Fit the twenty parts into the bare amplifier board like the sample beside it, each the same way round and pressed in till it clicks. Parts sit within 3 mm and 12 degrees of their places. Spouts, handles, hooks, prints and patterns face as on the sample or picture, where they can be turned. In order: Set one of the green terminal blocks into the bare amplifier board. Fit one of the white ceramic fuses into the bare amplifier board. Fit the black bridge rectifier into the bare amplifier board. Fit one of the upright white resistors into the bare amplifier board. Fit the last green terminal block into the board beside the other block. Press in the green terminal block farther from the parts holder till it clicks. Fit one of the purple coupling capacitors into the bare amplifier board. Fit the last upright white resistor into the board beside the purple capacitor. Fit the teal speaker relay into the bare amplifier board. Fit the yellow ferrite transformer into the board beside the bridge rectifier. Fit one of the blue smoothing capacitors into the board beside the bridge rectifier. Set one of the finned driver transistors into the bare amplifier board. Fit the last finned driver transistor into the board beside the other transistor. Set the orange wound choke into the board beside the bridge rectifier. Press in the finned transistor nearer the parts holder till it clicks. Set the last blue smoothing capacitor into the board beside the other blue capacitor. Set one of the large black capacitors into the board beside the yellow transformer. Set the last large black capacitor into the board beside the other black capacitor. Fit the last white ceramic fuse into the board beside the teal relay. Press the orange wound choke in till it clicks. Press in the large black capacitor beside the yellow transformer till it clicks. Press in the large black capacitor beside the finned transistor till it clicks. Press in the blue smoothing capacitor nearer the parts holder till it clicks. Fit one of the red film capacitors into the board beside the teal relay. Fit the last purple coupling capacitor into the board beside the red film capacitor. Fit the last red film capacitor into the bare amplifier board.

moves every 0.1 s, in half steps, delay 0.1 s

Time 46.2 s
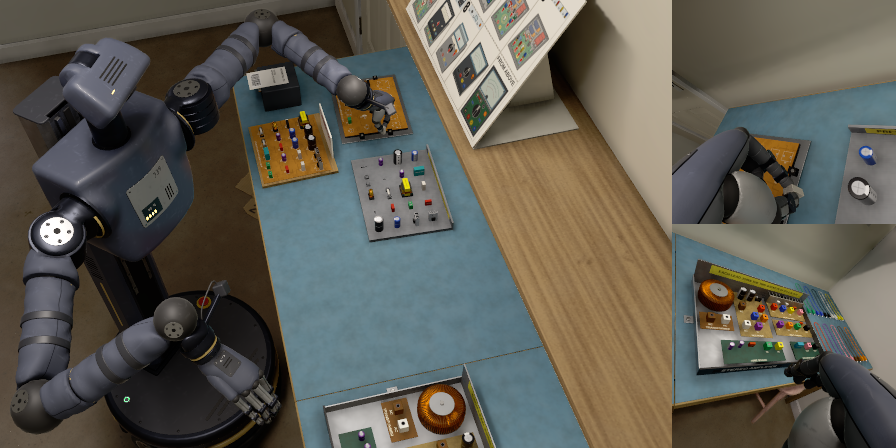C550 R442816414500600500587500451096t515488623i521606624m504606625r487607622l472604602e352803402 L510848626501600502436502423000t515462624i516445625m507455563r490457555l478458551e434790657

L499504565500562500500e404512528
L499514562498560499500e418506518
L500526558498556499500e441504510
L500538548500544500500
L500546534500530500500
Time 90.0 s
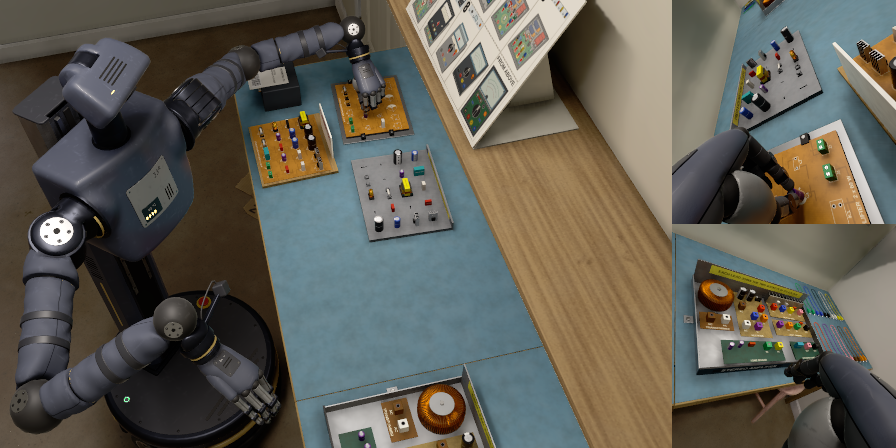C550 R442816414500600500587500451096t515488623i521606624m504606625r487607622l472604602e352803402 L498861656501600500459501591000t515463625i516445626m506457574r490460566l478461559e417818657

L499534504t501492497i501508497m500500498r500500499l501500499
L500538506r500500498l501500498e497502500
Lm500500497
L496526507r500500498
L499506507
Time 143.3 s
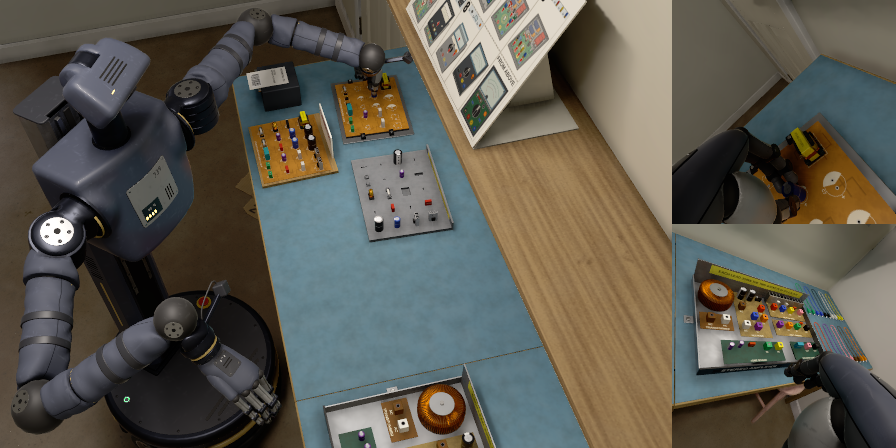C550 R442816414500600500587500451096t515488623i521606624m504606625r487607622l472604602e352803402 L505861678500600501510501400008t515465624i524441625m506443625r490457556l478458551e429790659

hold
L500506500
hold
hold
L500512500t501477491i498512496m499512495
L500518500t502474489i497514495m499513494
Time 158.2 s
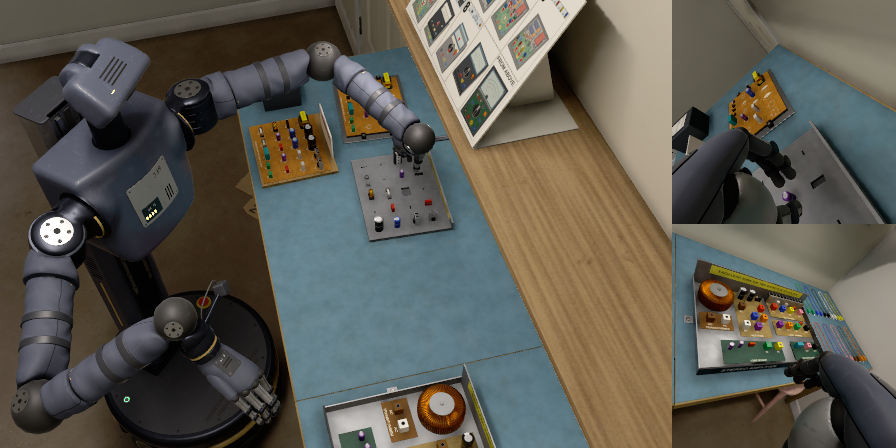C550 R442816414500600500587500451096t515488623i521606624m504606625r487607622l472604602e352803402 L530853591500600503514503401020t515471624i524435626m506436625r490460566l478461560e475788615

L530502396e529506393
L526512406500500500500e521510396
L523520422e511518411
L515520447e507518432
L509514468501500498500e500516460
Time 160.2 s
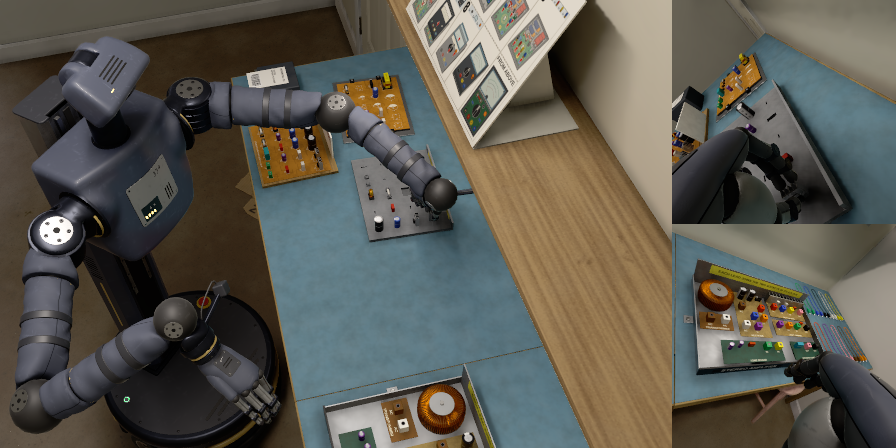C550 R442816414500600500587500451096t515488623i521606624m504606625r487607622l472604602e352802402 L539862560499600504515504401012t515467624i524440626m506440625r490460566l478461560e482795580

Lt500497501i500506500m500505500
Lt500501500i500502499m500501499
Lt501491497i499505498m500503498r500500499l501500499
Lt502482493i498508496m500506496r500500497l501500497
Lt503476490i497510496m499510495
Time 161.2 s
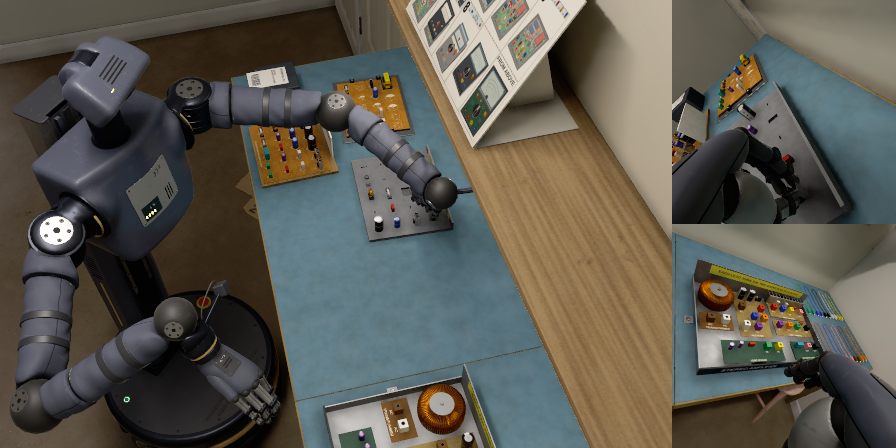C550 R442816414500600500587500451096t515488623i521606624m504606625r487607622l472604602e352802402 L539861560499600504515504401004t515464624i525445625m505444625r490460561l479461555e482794580

L498452511500506500500
L495442527500514500500
L489454552500526500500m500511495r500499498l500499498
L484474576500538500500e482464609
L481488598499548502500e467474633
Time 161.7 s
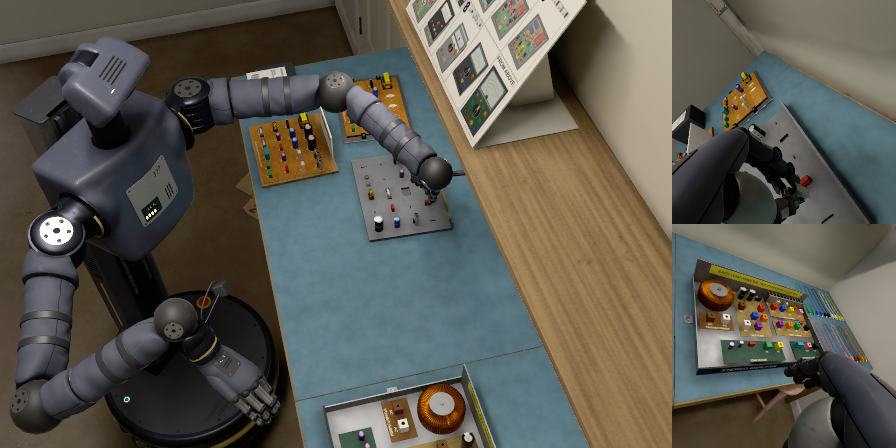C550 R442816414500600500587500451096t515488623i521606624m504606625r487607622l472604602e352802402 L538849566500600504503504400004t515464624i525446625m506444625r490459558l479461553e482787593

L478496608499556502500t503479492r499499499l500499499e452486641
L477500612500560500500
L475502614500560500500
L477500612500560500500
L477500615500560500500
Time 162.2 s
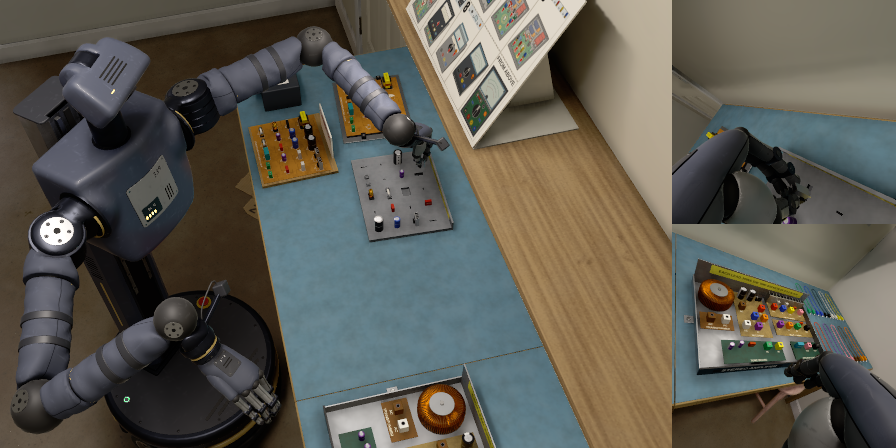C550 R442816414500600500587500451096t515488623i521606624m504606625r487607622l472604602e352803402 L532847599502600503447504415004t515464624i525446625m506444625r490458556l478459551e460785637

L477500615500560500500
L477500615500560500500
L477500615500558500500
L477502612500558500500e390534547
L480512599500552500500e409528532
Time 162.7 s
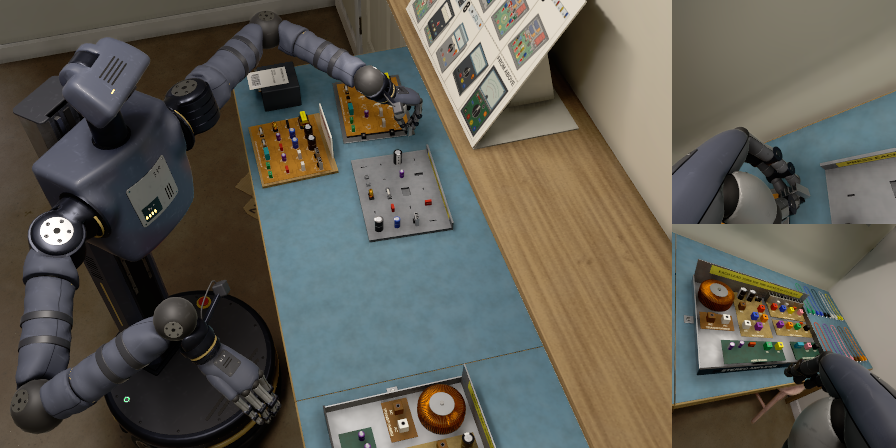C550 R442816414500600500587500451096t515488623i521606624m504606625r487607622l472604602e352803402 L526847627503600502412503452004t515464624i525446625m506444625r490458556l478459551e434791657

L484526582500544500500e440518517
L490538557501530498500
L494546532501518498500
L497538513
L500524503500502500500
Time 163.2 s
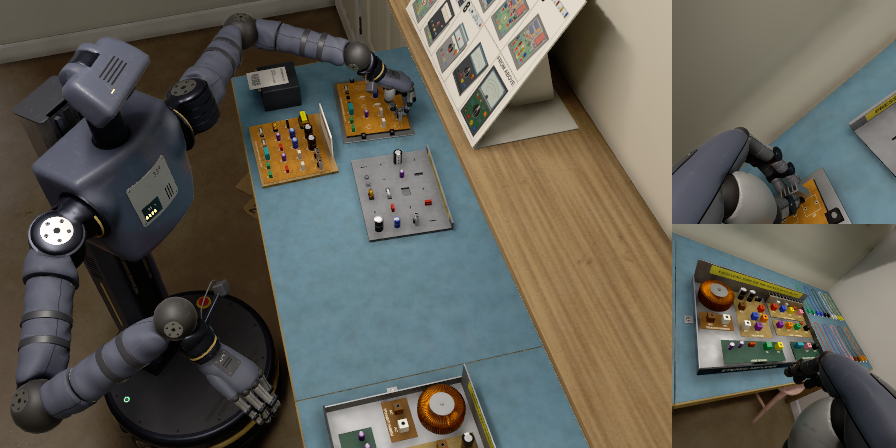C550 R442816414500600500587500451096t515488623i521606624m504606625r487607622l472604602e352803402 L522855646504600500401504486004t515464624i525446625m506444625r490458556l478459551e419796661

L501512498
hold
hold
hold
L500500503500488500500
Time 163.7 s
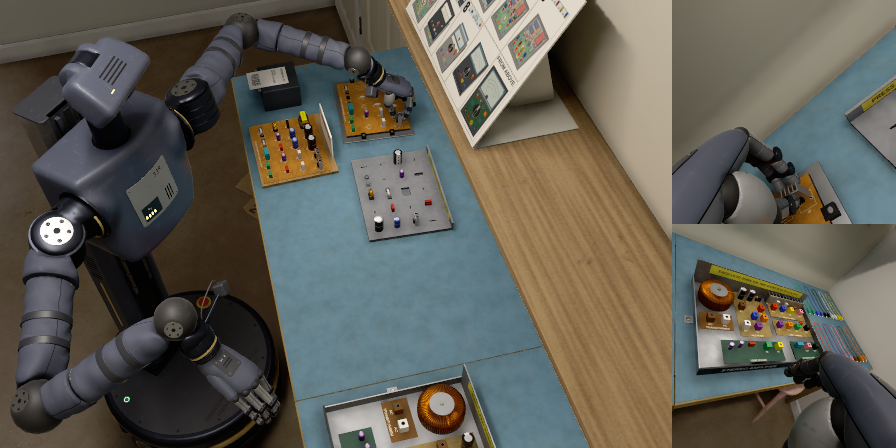C550 R442816414500600500587500451096t515488623i521606624m504606625r487607622l472604602e352803402 L522859647504600500401504487004t515464624i525446625m506444625r490458556l478459551e419795661

L502502504500478500500
L502506501500484500500
L500508500t504479492i496512495r500499499l500499500
L500508500
L500508500
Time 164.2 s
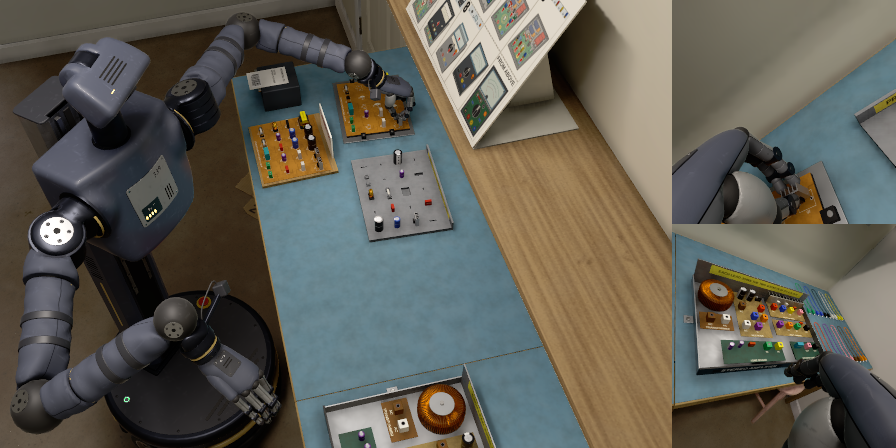C550 R442816414500600500587500451096t515488623i521606624m504606625r487607622l472604602e352803402 L523860648504600501403504476004t515464624i525446625m506444625r490458556l478458551e420795661

L500508500
L500508500
hold
hold
hold
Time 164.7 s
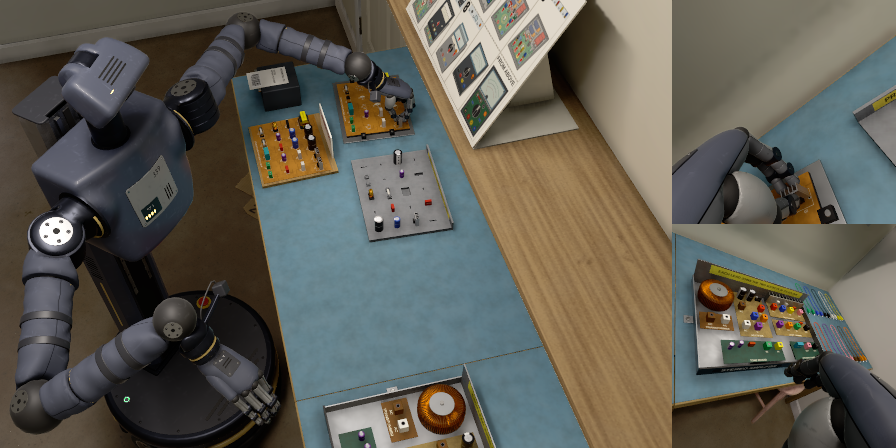C550 R442816414500600500587500451096t515488623i521606624m504606625r487607622l472604602e352803402 L523861647504600501403504476004t515464624i524446625m506444625r490457556l478458551e421795661

L499512502t505474488i496514494m499513493
L497518503t505472488i496515494
L496524505
L496530505t505473488i497515493
L495534506t504473488
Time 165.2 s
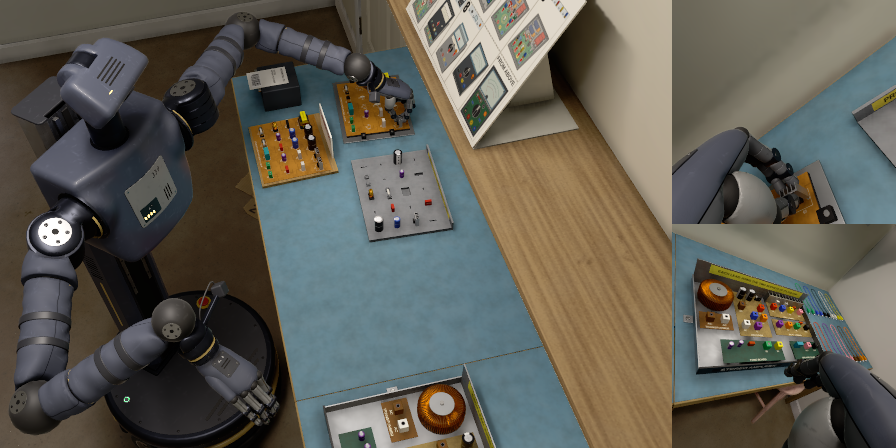C550 R441816414500600500587500451096t515488623i521606624m504606625r487607622l472604602e352803402 L523862647505600501403505477003t515463624i523446626m506445625r490457556l478458551e421795661

L496534507
hold
hold
hold
L500524506e497508500
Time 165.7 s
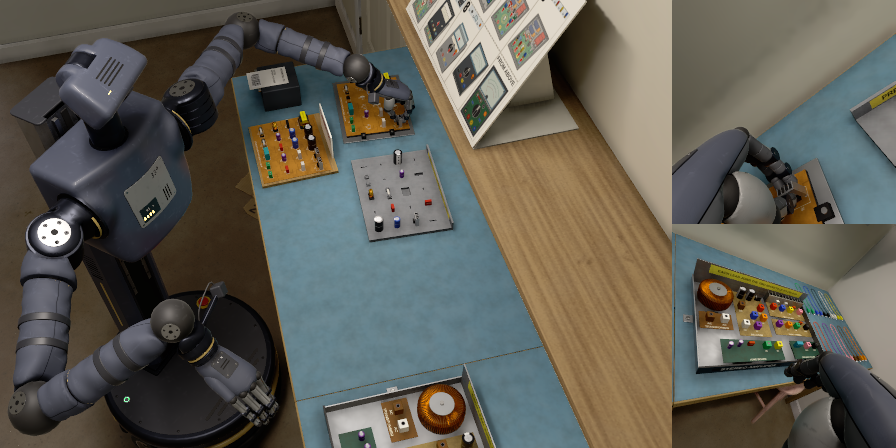C550 R441816414500600500587500451096t515488623i521606624m504606625r487607622l472604602e352803402 L522862647505600501403505477003t513462623i522444626m506443626r490457556l478458551e421795661

L500514503
L499510504
L499506504t503481492i499512495m499512494
L499506502t501493498i500504499m500504499
Lt499500500i500499500m500499500
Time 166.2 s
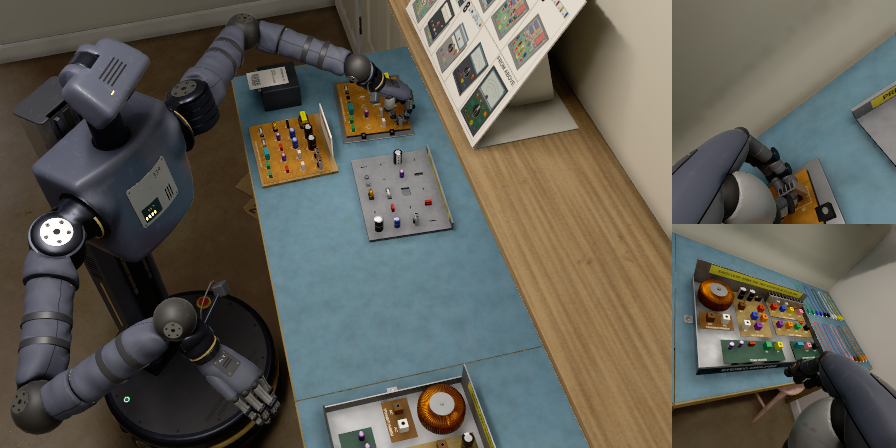C550 R442816414500600500587500451096t515488623i521606624m504606625r487607622l472604602e352803402 L522862647504600501403504476004t514462623i522444626m506443626r490457556l478458551e421796661

Lt499502500i499498500m500498500
Lt499503500i499497500m500497500
Li499497500m500497500
L499504502t500503500m500497500
Lt500503500
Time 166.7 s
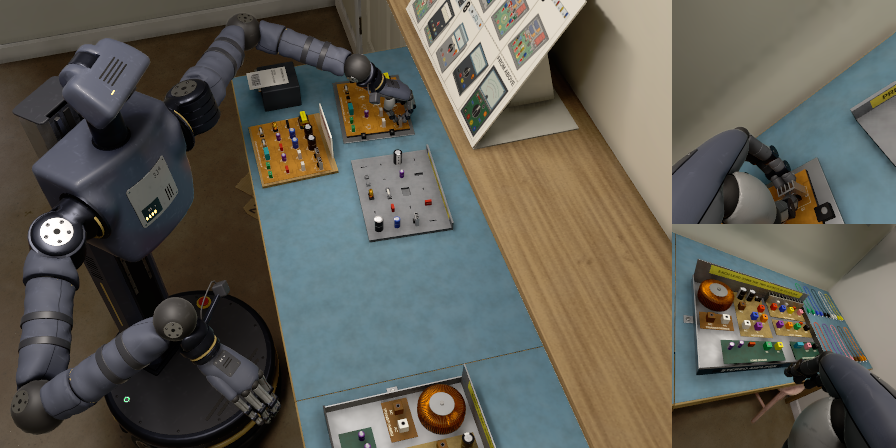C550 R442816414500600500587500451096t515488623i521606624m504606625r487607622l472604602e352803402 L522862647504600501403504476010t513465623i521440626m506439626r490457556l478458551e421796661

hold
Lt500502500
L500496500t500500499
L500486500t500499500
L500476497t501499501i501498500r500501502l500501501
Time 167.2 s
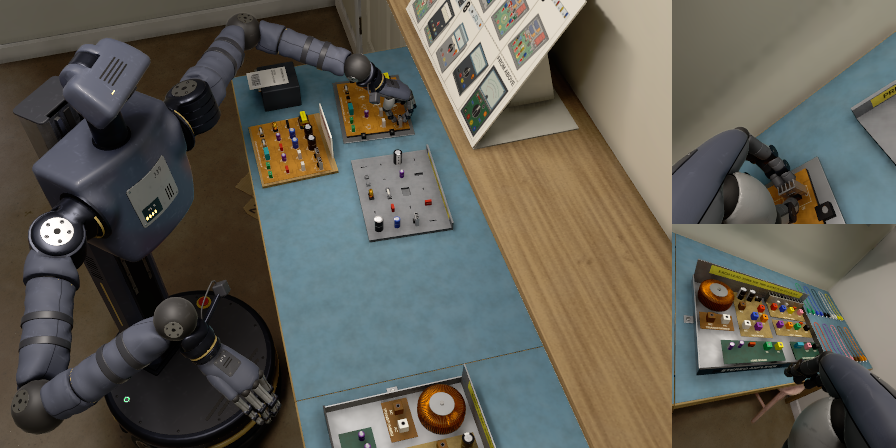C550 R442816414500600500587500451096t515488623i521606624m504606625r487607622l472604602e352803402 L522862647504600501403504476014t513467622i521439626m506437626r490457556l478458551e421796661

L502462483t501500501i502498499r500502506l501502505
L503454466t501503501i502496499m500498499r500501504l501502504
L504464440500502500500t501504501i502497500r500501507l501502506
L506482417500504500500
L509494399r500501505l500500504
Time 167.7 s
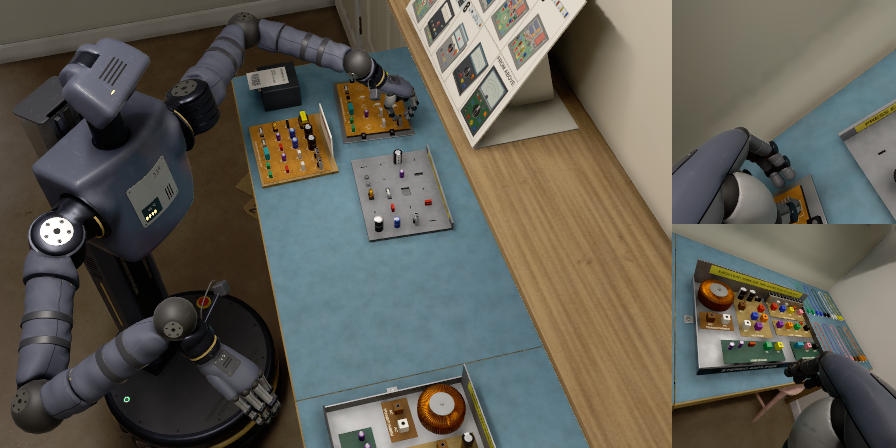C550 R442816414500600500587500451096t515488623i521606624m504606625r487607622l472604602e352803402 L523853637504600501403504477019t514470624i523435625m506436625r490459562l479461557e421795661

L509500389500504500500r500500502l500500502
L509500386500504500500
L508500387500504500500
L508500387500504500500
L508500387499506502500
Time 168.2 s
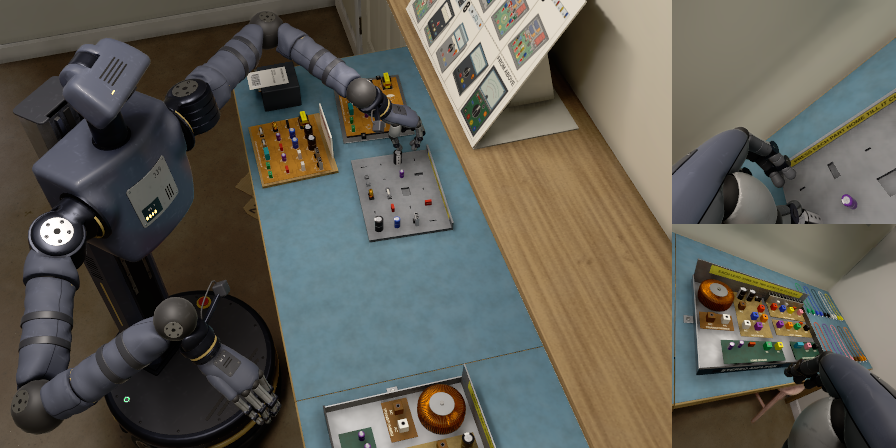C550 R442816414500600500587500451096t515488623i521606624m504606625r487607622l472604602e352803402 L525853607504600501402504481020t514471624i524435626m506436625r490460566l478461559e437791655

L509500386
Re500498500 L509500386500504500500e578476441
L511500387500504500500
L510500392500504500500
L506514402500504500500
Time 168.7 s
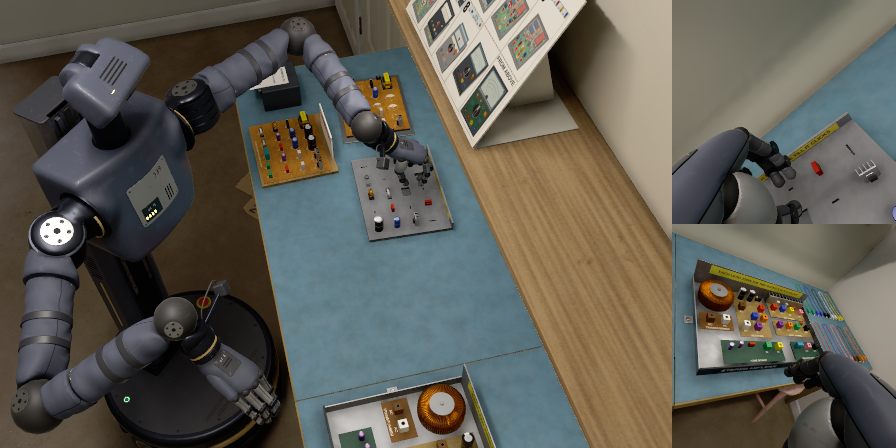C550 R442816414500600500587500451096t515488623i521606624m504606625r487607622l472604602e352803402 L528853575503600500401504485020t514471624i524435626m506436625r490460566l478461559e458785640

L505520415500504500500
L503520442
L502514467
L502506486498502499500e508498488
Le502492494
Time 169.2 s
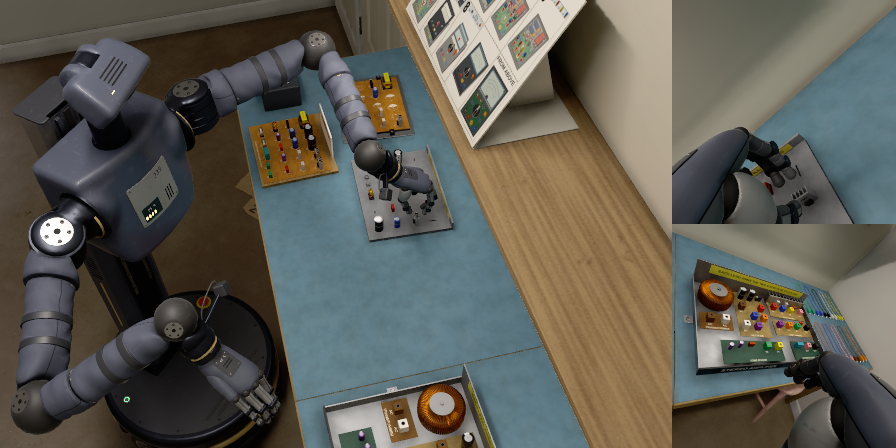C550 R442816414500600500587500451096t515488623i521606624m504606625r487607622l472604602e352803402 L529857558503600501401503487020t514471624i524435626m506436625r490460566l478461559e470785625

hold
hold
L500508500
L500516500
L500518500
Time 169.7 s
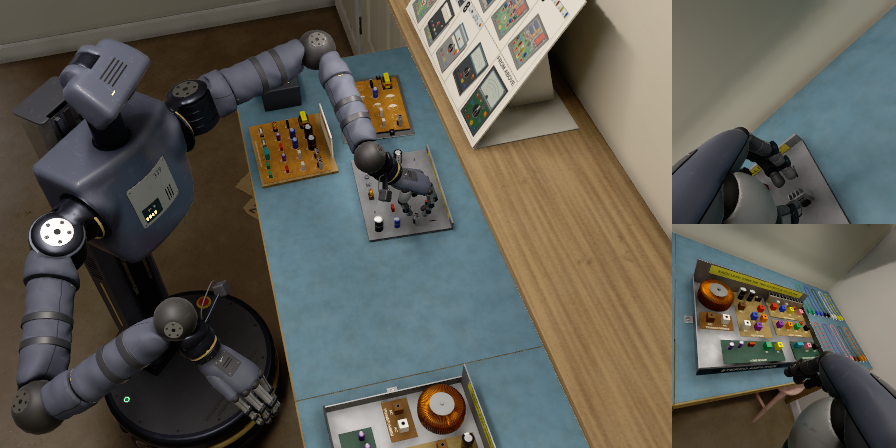C550 R442816414500600500587500451096t515488623i521606624m504606625r487607622l472604602e352803402 L529858557504600500401504487020t514471624i524435626m506436625r490460566l478461559e470784624

L500518500
L500514500
L499508502500502500500t501496500i500505500m500504500
Lt501495500i500506500
L500502500500500500500i500506500m500504500
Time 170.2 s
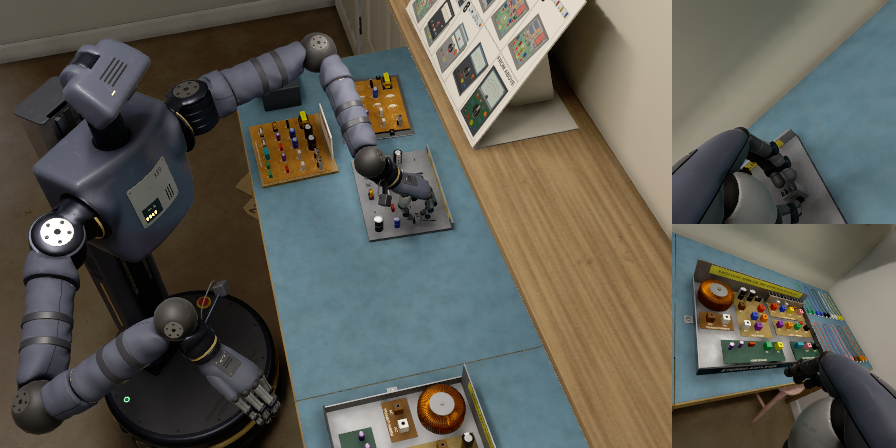C550 R442816414500600500587500451096t515488623i521606624m504606625r487607622l472604602e352803402 L529862558504600500401504488017t515469624i524437626m506437625r490460566l478461559e471786624

Lt500496500i500506499m500504500
Lt500496500i500506500m500504500
L498498499t500496500i500506500m500504500
Lt500501500i500500499m500505500
Lt500498499i499503499m500501500
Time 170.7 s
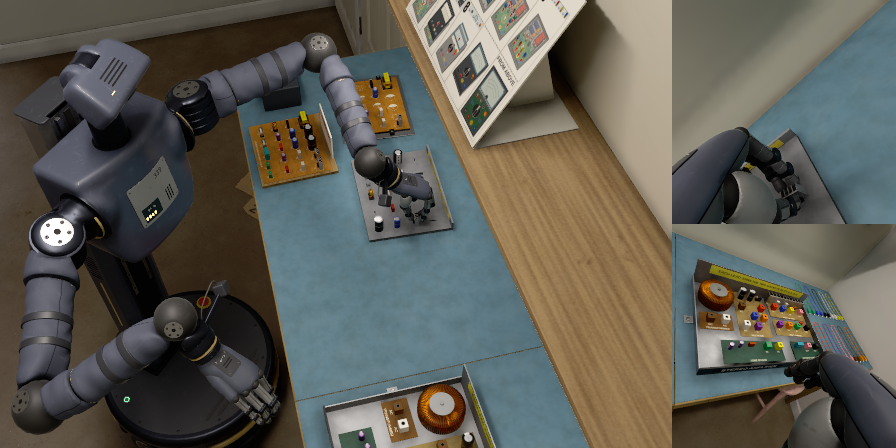C550 R442816414500600500587500451096t515488623i521606624m504606625r487607622l472604602e352803402 L529862557504600500401504488007t515465625i524444626m506443625r490460566l478461559e471786624

Lt501488496i499506498m500503498r500500499l501500499
Lt502479493i498510497m500505497r500500497l501500497
Lt502475490i497513495m500509495
L499492502t502477491r500500497
L499484502m499510495r500500497l501499497
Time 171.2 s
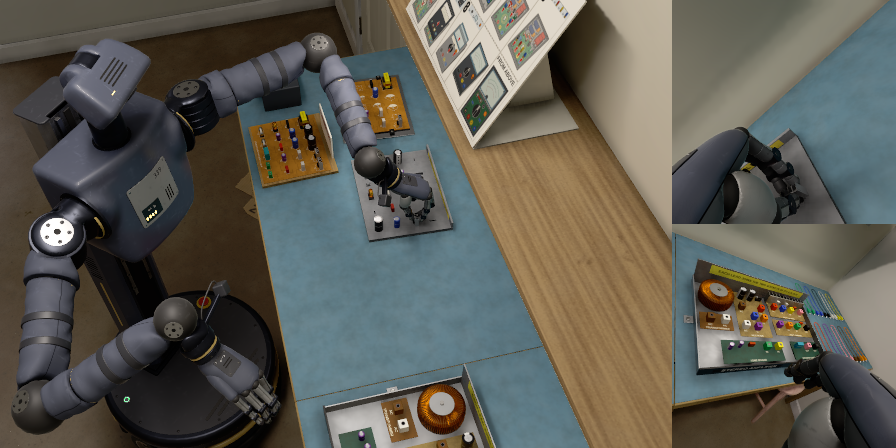C550 R442816414500600500587500451096t515488623i521606624m504606625r487607622l472604602e352803402 L529862557504600500401504488004t515463624i524445626m507444625r490460563l479461557e471786624

L500476500
L502468501r500500497
L499454513r500499497l500500498
L498444527
L495454551
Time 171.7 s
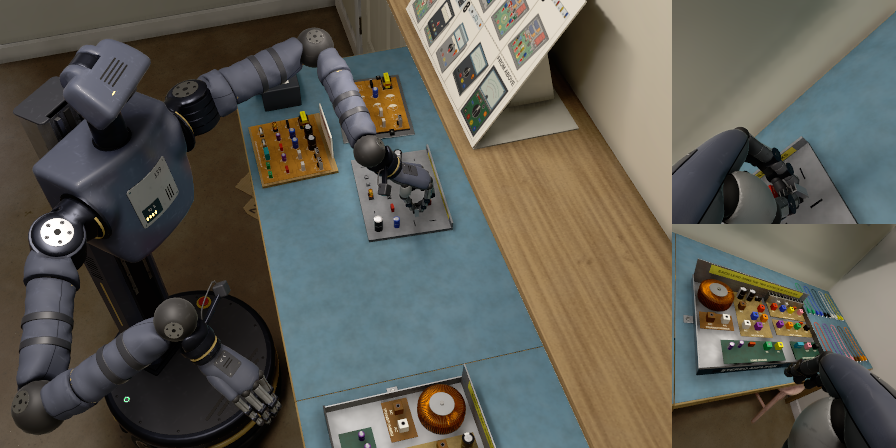C550 R442816414500600500587500451096t515488623i521606624m504606625r487607622l472604602e352803402 L529852559504600500401504488004t515463624i523445626m506444625r490459559l479460553e469784626

L492472576t503478491r500499498l500499498
L492488597
L492498610
L491500614r499499499l500499499
L491500614
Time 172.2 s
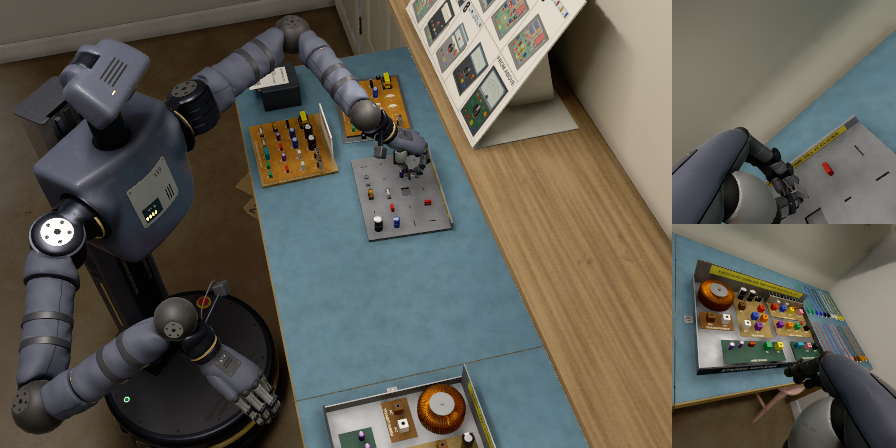C550 R442816414500600500587500451096t515488623i521606624m504606625r487607622l472604602e352803402 L527847584504600500401504488004t515463624i523445626m506444625r490458557l479459551e454786643

L491500614500498500500
L490500616
L490500616
L492500615e431524527
L491500614e440528520
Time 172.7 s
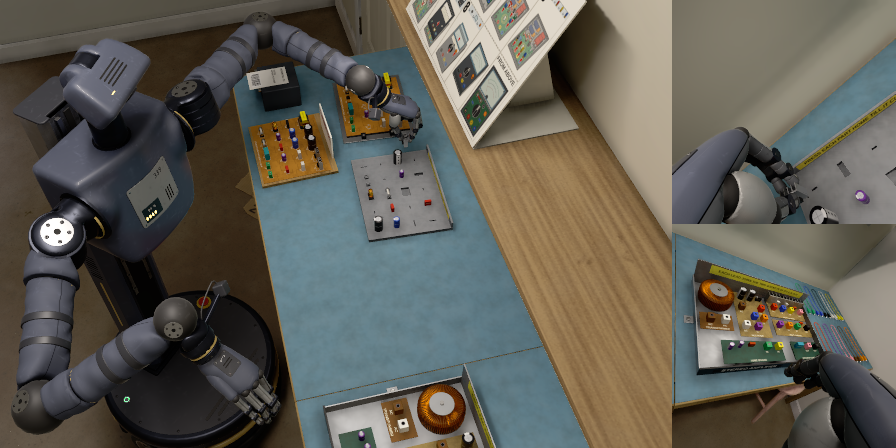C550 R442816414500600500587500451096t515488623i521606624m504606625r487607622l472604602e352803402 L524847616504600500401504487004t515463624i523445626m506444625r490458556l478458551e433792657

L491500614
L491502614
L490504608
L491512593503498500500
L494524571e485510502
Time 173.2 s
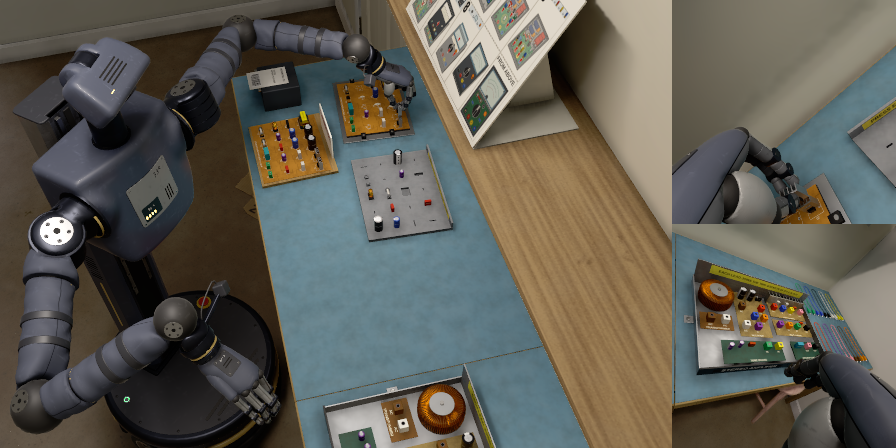C550 R442816414500600500587500451096t515488623i521606624m504606625r487607622l472604602e352803402 L522848647504600500401504487004t515463624i523445626m506444625r490458556l478458551e418797662

L497538546
L499546523
L499538507500500500500
L500524500
hold
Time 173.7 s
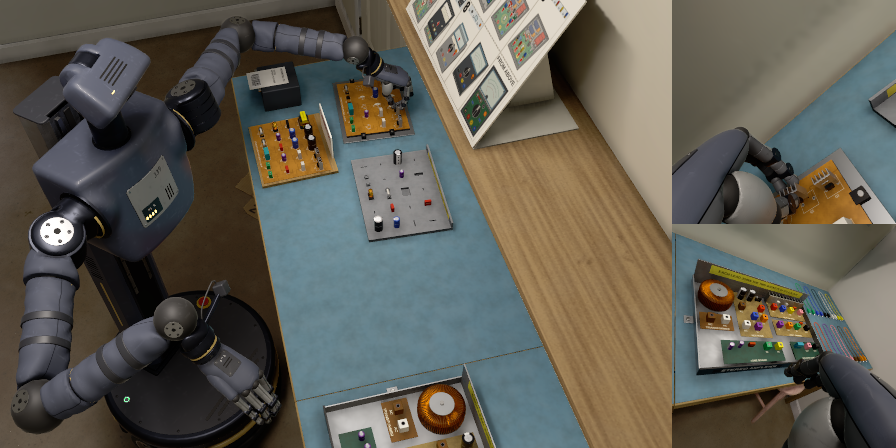C550 R442816414500600500587500451096t515488623i521606624m504606625r487607622l472604602e352803402 L521858656503600501401504487004t515463624i523445626m506444625r490458556l478458551e416798662

L500502500
hold
hold
L501502498497492500500
L501504498496484502500
L500506500496488502500
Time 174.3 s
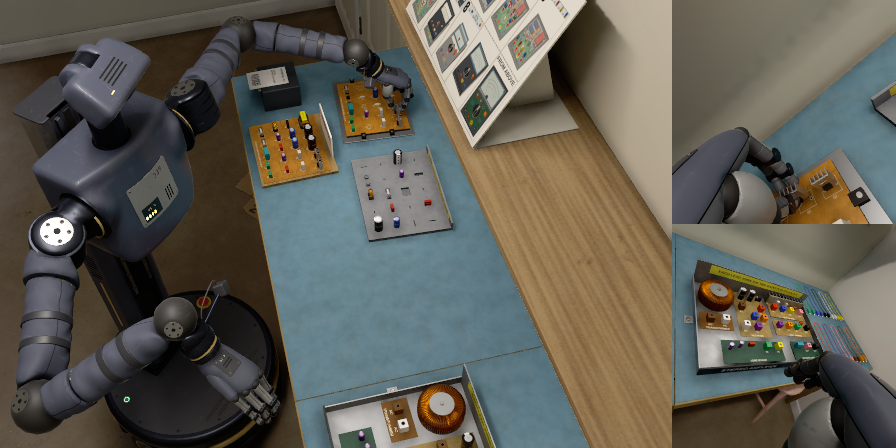C550 R442816414500600500587500451096t515488623i521606624m504606625r487607622l472604602e352803402 L521859656503600499402503482004t515463624i523445626m506444625r490458556l478458551e417798662

L500506500
L500506500
L500508500
L500508500
L500508500
